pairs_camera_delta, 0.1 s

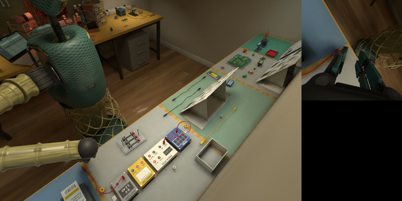R -361 302 839, -40 43 81, 11 -85 51, 33. Base. Camera 893, -3 -68 -73

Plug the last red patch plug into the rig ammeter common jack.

position x=+9 y=+5 z=+3 rotation rx=+0.2 ry=-5.8 rz=+6.9 | base forward=+0 left=+0 turn_left=+0.0
